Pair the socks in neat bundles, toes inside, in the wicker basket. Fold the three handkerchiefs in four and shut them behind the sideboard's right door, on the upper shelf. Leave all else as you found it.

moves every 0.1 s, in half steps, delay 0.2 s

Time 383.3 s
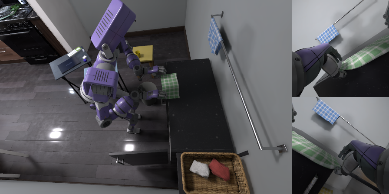C558 R502733389572570497570428497041t515519624i521575626m504574626r487575622e391723344 L504733445572570497430572503040t515481624i521426625m504426625r487425622e423706517

R469492503500500496500 L496494548487500499500
R469492509500498494500e472486494 L501492554485500501500
R472494521501494492500e481490495 L509490549481500505500
R481496531499492491500 L516490541478502513500
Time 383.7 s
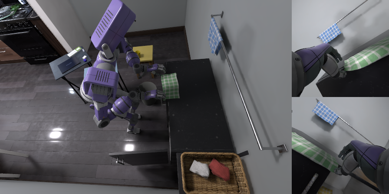C558 R496731390574568498568426498041t515519624i521575626m504574626r487575622e385720343 L503732454571569491430571497040t515481624i521426625m504426625r487425622e421697524

R489498541499490491500 L520488536475504516500
R494496549500490489500 L520484536475504516500
R498498551500490489500 L517486533475504516500
R498500549500490489500 L518486531473504515500
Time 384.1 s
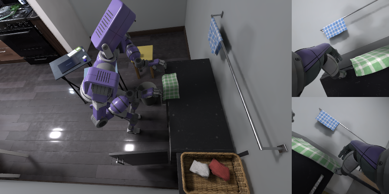C558 R493730397578563502563422502041t515519624i521575626m504574626r487575622e384721345 L506730461565573478424564488040t515481624i521426625m504426625r487425622e423684532

R498500544501492492500 L517488528475504516500
R498500544502492494500 L518488526475506516500
R499502542501494496500 L517488524477510515500
R500502543500494494500 L515490521478514513500
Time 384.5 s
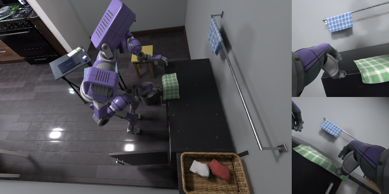C558 R492730408582557508557418505041t515519624i521575626m504574626r487575622e386723349 L509727467555574461417551479040t515481624i521426625m504426625r487425622e425670537

R500502543500494494500 L516490519481520510500
R499504540501494496500 L518492514484522509500
R501502530501494496500 L516494504486520508500e497496501
R500502522 L510496502492514505500e483518500
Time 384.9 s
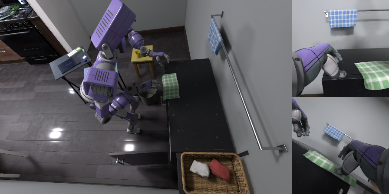C558 R492730417584554511553416507041t515519624i521575626m504574626r487575622e390725353 L512724470543571444410540483040t515481624i521426625m504426625r487425622e426661538

R501502515501498498500 L506498507494510504500e469536497
R501502515501498498500 L507496509495508502500e462548494
R502502518501496498500 L511494511495508502500e459558489
R503504525499496497500 L515496510492512505500e456588474
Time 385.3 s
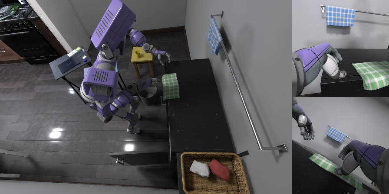C558 R492731422584552514551415508041t515519624i521575626m504574626r487575622e392725355 L514724471533569435407535490040t515481624i521426625m504426625r487425622e421668537

R503504536500494496500 L521496512488518508500e468606462
R505506543501494496500 L524494509484524509500e500588461
R507508543501494496500 L524494505484526509500e532552474
R509510544500494494500 L525494501484526509500e546534481
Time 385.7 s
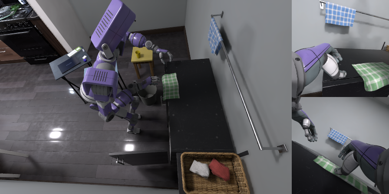C558 R492732430585550518549413509041t515519624i521575626m504574626r487575622e395727358 L518722474520564425405530500040t515481624i521426625m504426625r487425622e416687531

R507510543500492494500 L525496501484526509500
R506508539 L522496500486522508500
R507506531501496498500 L516498498489518506500
R504504517501496498500 L510498497494510504500
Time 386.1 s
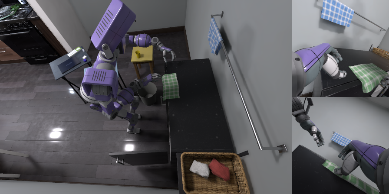C558 R494733438586546521545411511041t515519624i521575626m504574626r487575622e401728362 L522721474503555417404525513040t515481624i521426625m504426625r487425622e426694526

hold
R500500500
hold
Rm500501500
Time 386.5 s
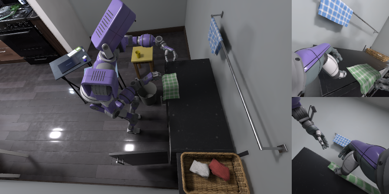C558 R494734441586545523544411511041t515519624i521575626m504574626r487575622e403729363 L523721473497552415405524518040t515481624i521426625m504426625r487425622e430695525

R502506501501500498500t500497500i500504500m500504500r500504500
R506512502502500494500
R511518504501500492500t500497500
R515520506502500490500
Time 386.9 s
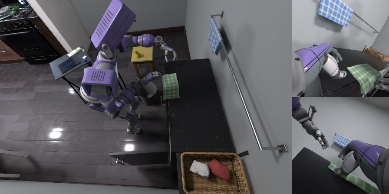C558 R495735442586544523543410511044t515517624i521577626m504576626r487577622e405729363 L523721473497552415404524518040t515481624i521426625m504426625r487425622e429695525

R517518507502500488500
R517512507502500488500
R521508508503500493500
R525504508
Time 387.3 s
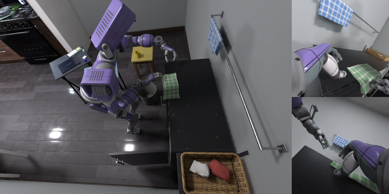C558 R498738443590537524535407509048t515515624i521578626m504578626r487579621e412730364 L523721473497552415404524518040t515481624i521426625m504426625r487425622e429695525

R526500506
R526500506
R522496504
R514490501
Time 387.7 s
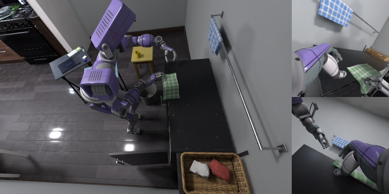C558 R503739445591534524533406508048t515515624i521578626m504578626r487579621e417730366 L523721473497552415404524518040t515481624i521426625m504426625r487425622e429695525

R507482498
R503476499
R500478500
R498484499
